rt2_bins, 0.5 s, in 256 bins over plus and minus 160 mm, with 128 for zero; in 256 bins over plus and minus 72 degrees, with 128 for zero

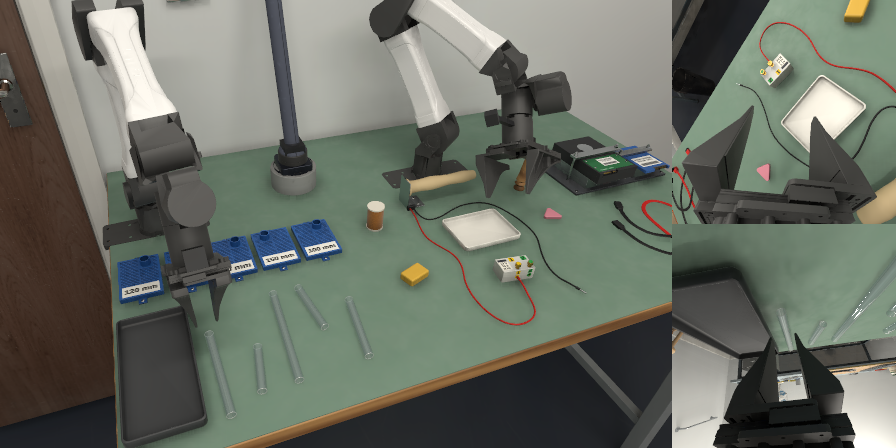R 381 -251 50, 53 3 -85, -6 100 0, 28. L 307 321 103, 62 -23 -75, -75 -46 -48, 75. Camera 934 -262 618, -74 29 -60, 35 94 2

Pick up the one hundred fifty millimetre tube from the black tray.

0 135 130 101 128 127 125 161 128 128 128 128 128 128 0
